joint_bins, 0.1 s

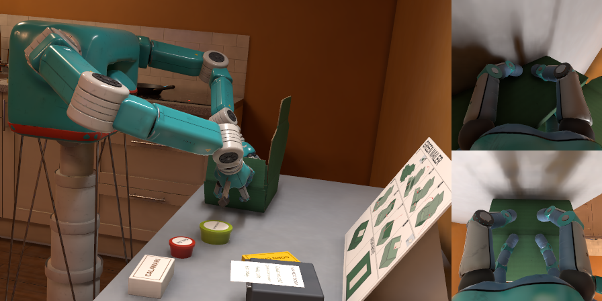R joints 53 64 -66 92 124 -45 -114, 488 -212 75, 10 73 -67, -65 56 51, 42, tips 0 -28 123, 28 0 123, 0 28 123, -27 0 123. L joints 80 37 -102 98 34 -48 -35, 538 82 24, 59 -22 -78, 69 63 34, 22, tips 0 18 122, 17 0 122, 0 -18 121, -18 0 121. Torso joints 445. Base. Camera 547 -1447 433, -7 98 -21, 99 9 9

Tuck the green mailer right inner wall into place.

137 125 120 129 126 132 135 85 128 128 128 128 128 128 128 128 128 128 128 128 127 128 128 127 127 128 128 43 128 128 128 128 128 128 128 128 128 128 128 128 129 128 128 128
